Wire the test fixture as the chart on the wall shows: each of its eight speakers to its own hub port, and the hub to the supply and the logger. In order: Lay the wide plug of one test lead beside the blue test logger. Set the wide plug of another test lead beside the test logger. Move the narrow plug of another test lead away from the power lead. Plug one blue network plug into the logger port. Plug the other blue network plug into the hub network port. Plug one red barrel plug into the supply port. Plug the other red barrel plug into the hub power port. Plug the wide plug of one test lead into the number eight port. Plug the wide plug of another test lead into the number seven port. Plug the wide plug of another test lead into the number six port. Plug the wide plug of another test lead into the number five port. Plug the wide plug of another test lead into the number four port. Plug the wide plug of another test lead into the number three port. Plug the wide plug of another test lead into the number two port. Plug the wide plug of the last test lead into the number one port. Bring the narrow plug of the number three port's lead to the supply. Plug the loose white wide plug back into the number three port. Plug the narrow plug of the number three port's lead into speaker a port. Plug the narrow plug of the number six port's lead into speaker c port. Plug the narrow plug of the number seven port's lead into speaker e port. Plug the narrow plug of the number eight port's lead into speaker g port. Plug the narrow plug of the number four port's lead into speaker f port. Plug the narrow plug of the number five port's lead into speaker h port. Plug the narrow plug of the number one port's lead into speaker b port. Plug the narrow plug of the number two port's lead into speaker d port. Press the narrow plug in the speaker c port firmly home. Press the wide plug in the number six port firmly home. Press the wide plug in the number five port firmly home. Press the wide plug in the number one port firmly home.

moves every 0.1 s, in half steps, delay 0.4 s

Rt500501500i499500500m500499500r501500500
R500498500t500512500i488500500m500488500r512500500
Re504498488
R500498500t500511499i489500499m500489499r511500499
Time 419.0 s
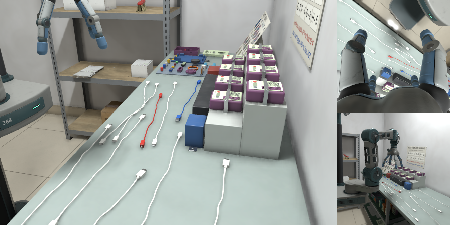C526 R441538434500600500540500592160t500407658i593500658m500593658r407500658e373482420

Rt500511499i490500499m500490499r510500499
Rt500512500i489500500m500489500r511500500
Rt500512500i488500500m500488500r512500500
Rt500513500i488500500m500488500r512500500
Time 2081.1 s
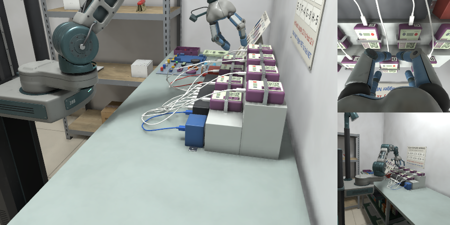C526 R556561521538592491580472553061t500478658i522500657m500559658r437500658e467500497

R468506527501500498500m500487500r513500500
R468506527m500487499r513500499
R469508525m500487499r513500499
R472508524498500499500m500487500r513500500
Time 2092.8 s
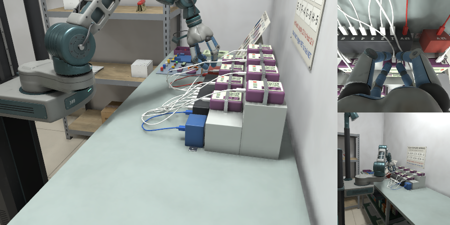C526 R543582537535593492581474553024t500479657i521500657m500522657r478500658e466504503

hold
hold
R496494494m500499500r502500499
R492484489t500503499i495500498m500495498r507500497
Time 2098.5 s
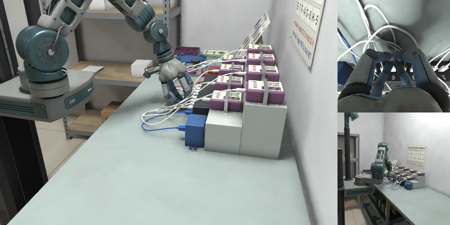C526 R515609504538592491580472553016t500480658i521500658m500514657r486500657e448499482

R513500496m500501501r498500502
R514498494r496500503
R516498495m500502502r494500503
R519498494r492500503
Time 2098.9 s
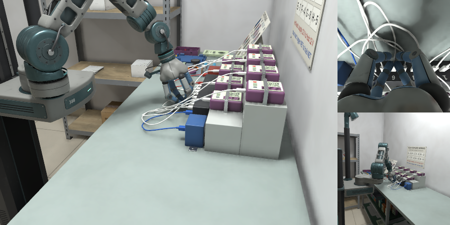C526 R516609503538592491580472553015t500480658i521500658m500513657r488500657e449499482

Rr492500502
R519500494
hold
R519500494
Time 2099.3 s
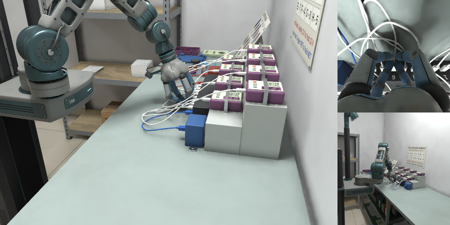C526 R516609503537592491580473554015t500480658i521500658m500513658r487500658e449499482

hold
hold
R519498494
hold
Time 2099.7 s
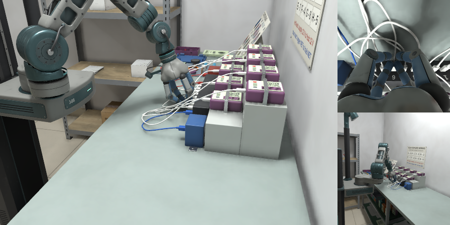C526 R516609503537592491580473554014t500480658i521500658m500513658r487500657e449499482

R522498493
R522498493
R522496493m500501500r499500501
Rm500502500
Rm500503500
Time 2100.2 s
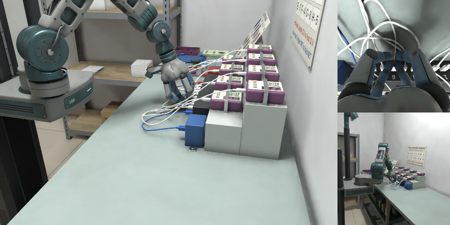C526 R517609503537592491580473554014t500480658i521500658m500513658r487500657e449499481

Rm500504500r497500502
Rm500504501
Rm500505503r495500503
hold
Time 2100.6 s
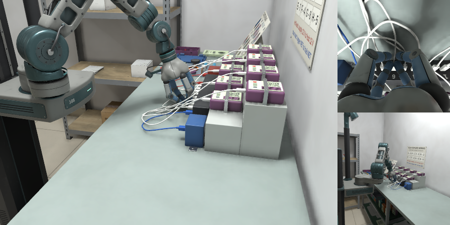C526 R517609503537593491580473554014t500480658i521500658m500513657r487500657e449499481

hold
R519500494
R516500495
R513502496
R511502497
R506502496
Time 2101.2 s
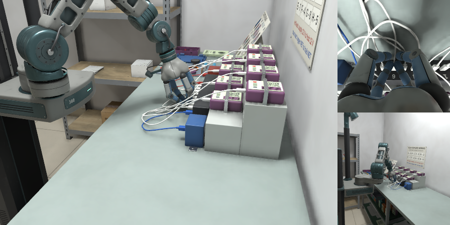C526 R517609503537592491580473554015t500480658i521500658m500513657r487500657e449499481

R504502497m500500501r499500500
R503502499r499500499
R501502498
R500502500r500500499
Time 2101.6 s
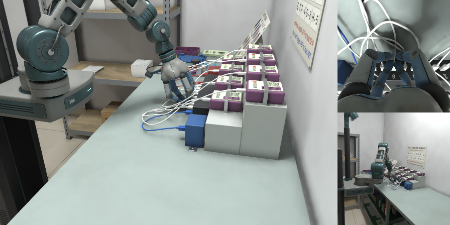C526 R516609503538592491580472554015t500480658i521500658m500514657r487500658e449499481

Rm500499500
Rr502500499
R501502498
hold
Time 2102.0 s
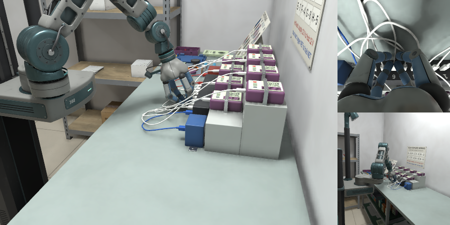C526 R516609503538592491580472553015t500480658i521500658m500514658r485500657e448499481

Rm500505500r495500500
Rm500508500r492500500
hold
Rm500509500r492500500
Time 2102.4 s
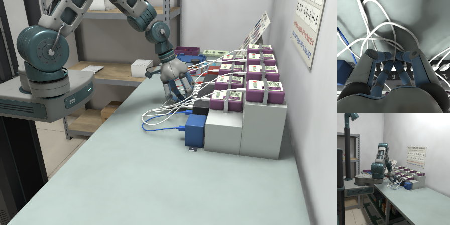C526 R516609503538592491580472553015t500480658i521500658m500514658r486500657e448499482

Rm500508501r496500500
Rm500505502r498500501
Rm500499502r501500502
Rm500492500r506500501
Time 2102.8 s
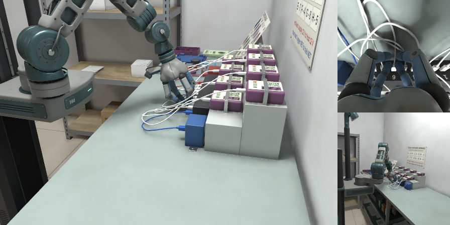C526 R516609503538592491580472553021t500480658i521500658m500520657r480500656e448499482

Rm500492500r508500500
Rm500492500r508500500
Rm500494500r504500500
Rm500498500r499500500
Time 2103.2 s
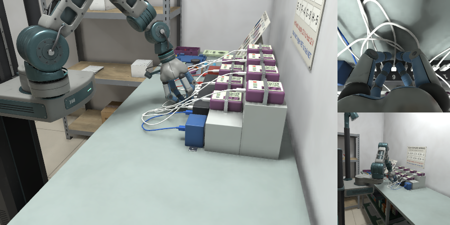C526 R516609503538592491580472553021t500480658i521500658m500520658r481500657e448499482

Rm500502499r495500499
Rm500506500r492500500
Rm500508500r492500500
Rm500510501r490500501
